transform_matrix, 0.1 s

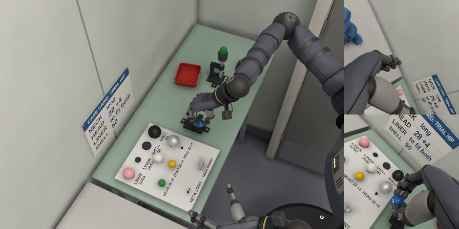R 548 -196 1002, 4 3 -100, 99 -11 4, 18, tips 15 29 124, 24 61 125, 7 61 125, -10 42 56, -22 41 51. L 499 168 1169, 62 -78 -14, -73 -63 26, 96, tips 15 12 123, 21 -106 124, 4 -106 125, -13 -107 122, -28 -104 102. Camera 523 557 2058, 10 -59 -80, -99 -11 -3
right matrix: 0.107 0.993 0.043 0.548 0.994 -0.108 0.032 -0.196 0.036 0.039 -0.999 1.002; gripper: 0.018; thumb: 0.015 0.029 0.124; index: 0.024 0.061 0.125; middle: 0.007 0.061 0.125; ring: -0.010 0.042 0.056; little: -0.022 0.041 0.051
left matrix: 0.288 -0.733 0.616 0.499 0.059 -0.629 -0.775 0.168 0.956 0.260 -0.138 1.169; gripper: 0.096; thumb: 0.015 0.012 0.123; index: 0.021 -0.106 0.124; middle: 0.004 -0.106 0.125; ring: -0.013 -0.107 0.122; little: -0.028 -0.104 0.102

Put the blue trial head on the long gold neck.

right matrix: 0.229 0.973 0.026 0.548 0.966 -0.230 0.115 -0.229 0.118 -0.001 -0.993 1.020; gripper: 0.003; thumb: 0.018 0.058 0.113; index: 0.021 0.046 0.119; middle: 0.006 0.048 0.119
left matrix: 0.289 -0.732 0.617 0.499 0.059 -0.629 -0.775 0.168 0.956 0.260 -0.139 1.169
